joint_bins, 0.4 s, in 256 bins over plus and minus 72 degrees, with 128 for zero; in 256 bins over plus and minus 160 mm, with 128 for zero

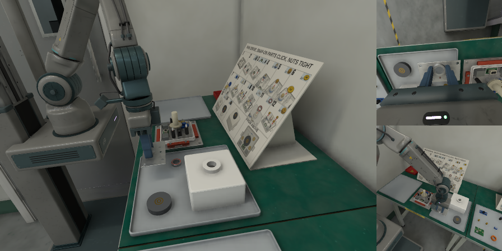R joints -3 30 -55 121 35 45 -75, 365 -282 73, 0 -1 -100, -1 100 -1, 31. Torso joints 449. Base. Camera 447 -750 376, 6 88 -47, 99 -11 -9

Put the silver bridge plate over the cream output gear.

93 117 113 129 116 136 157 0 128 128 128 128
